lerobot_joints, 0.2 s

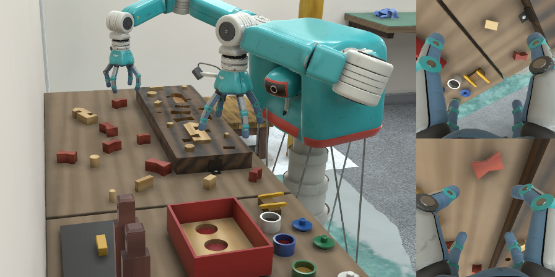R joints 103 78 -102 93 -72 77 73, 497 -406 93, -1 0 -100, -74 67 1, 90, tips 0 -52 123, 51 0 123, 0 52 123, -51 0 123. L joints 84 76 -55 114 -74 101 -31, 418 282 183, 0 0 -100, 0 -100 0, 126, tips 0 73 123, 73 0 123, 0 -73 123, -73 0 123. Torso joints 317. Base. Camera 938 1355 599, -37 -86 -36, -92 39 3
{"right_j1.pos": 103.1, "right_j2.pos": 78.1, "right_j3.pos": -101.6, "right_j4.pos": 92.9, "right_j5.pos": -71.7, "right_j6.pos": 77.5, "right_j7.pos": 72.9, "right_grip.pos": 72, "right_thumb_x.pos": 0.0, "right_thumb_y.pos": -51.7, "right_thumb_z.pos": 122.9, "right_index_x.pos": 51.4, "right_index_y.pos": 0.0, "right_index_z.pos": 123.0, "right_middle_x.pos": 0.0, "right_middle_y.pos": 51.8, "right_middle_z.pos": 123.1, "right_ring_x.pos": -51.3, "right_ring_y.pos": 0.0, "right_ring_z.pos": 123.2, "left_j1.pos": 84.0, "left_j2.pos": 76.2, "left_j3.pos": -54.5, "left_j4.pos": 113.6, "left_j5.pos": -74.3, "left_j6.pos": 101.0, "left_j7.pos": -31.1, "left_grip.pos": 100, "left_thumb_x.pos": 0.0, "left_thumb_y.pos": 72.7, "left_thumb_z.pos": 123.1, "left_index_x.pos": 72.8, "left_index_y.pos": 0.0, "left_index_z.pos": 123.1, "left_middle_x.pos": 0.0, "left_middle_y.pos": -72.8, "left_middle_z.pos": 123.1, "left_ring_x.pos": -72.8, "left_ring_y.pos": 0.0, "left_ring_z.pos": 123.1, "t1.pos": 316.6, "forward.pos": 0.0, "left.pos": 0.0, "turn_left.pos": 0.0}

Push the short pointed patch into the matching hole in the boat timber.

{"right_j1.pos": 102.1, "right_j2.pos": 68.3, "right_j3.pos": -101.4, "right_j4.pos": 77.9, "right_j5.pos": -69.5, "right_j6.pos": 78.4, "right_j7.pos": 62.8, "right_grip.pos": 71, "right_thumb_x.pos": 0.0, "right_thumb_y.pos": -52.1, "right_thumb_z.pos": 122.8, "right_index_x.pos": 50.9, "right_index_y.pos": 0.0, "right_index_z.pos": 123.0, "right_middle_x.pos": 0.0, "right_middle_y.pos": 51.7, "right_middle_z.pos": 123.1, "right_ring_x.pos": -50.9, "right_ring_y.pos": 0.0, "right_ring_z.pos": 123.2, "left_j1.pos": 83.8, "left_j2.pos": 76.2, "left_j3.pos": -54.6, "left_j4.pos": 113.5, "left_j5.pos": -74.3, "left_j6.pos": 100.9, "left_j7.pos": -31.3, "left_grip.pos": 100, "left_thumb_x.pos": 0.0, "left_thumb_y.pos": 72.7, "left_thumb_z.pos": 123.1, "left_index_x.pos": 72.8, "left_index_y.pos": 0.0, "left_index_z.pos": 123.1, "left_middle_x.pos": 0.0, "left_middle_y.pos": -72.8, "left_middle_z.pos": 123.1, "left_ring_x.pos": -72.8, "left_ring_y.pos": 0.0, "left_ring_z.pos": 123.1, "t1.pos": 317.1, "forward.pos": 0.2, "left.pos": 0.0, "turn_left.pos": 0.0}
